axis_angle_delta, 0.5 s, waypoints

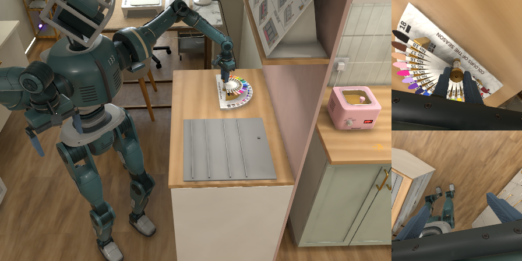R 375 -300 506, 0 0 -100, 0 -100 0, 110. L 149 712 95, 0 0 -100, -96 29 0, 25. Base. Camera 1137 -554 1191, -51 53 -68, 73 68 -1

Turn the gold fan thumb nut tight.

right position: 0.0 0.0 0.0
left position: 0.1 0.1 0.2; rotation: 0.77 -0.64 0.00 0.5; gripper: 4.0
base: 0.0 0.0 0.0
